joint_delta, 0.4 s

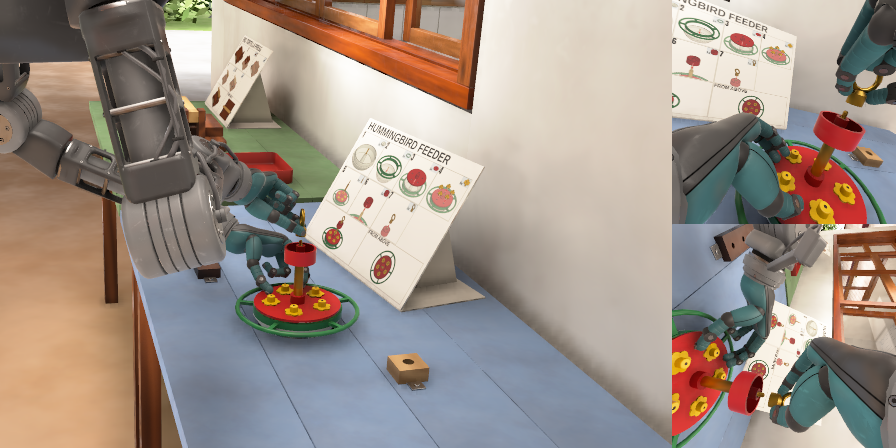R joints 2 29 -60 114 -42 -57 4, 425 -63 180, 71 -43 -56, 53 85 2, 7, tips 16 29 124, 16 58 126, 6 44 68, -10 41 61. L joints -3 15 -35 80 73 -14 -8, 432 -16 56, 2 -78 -63, -99 5 -10, 52, tips 16 -14 124, 24 -80 125, 6 -81 125, -10 -40 66. Torso joints 551. Base. Camera -281 -1199 640, 54 78 -32, 83 -55 6

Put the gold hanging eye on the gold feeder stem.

R492497501483467524537493t501504499i501496499m500500500r500500500 L499497497487498501497506t492505499i500500500m497498501r500500500 T499
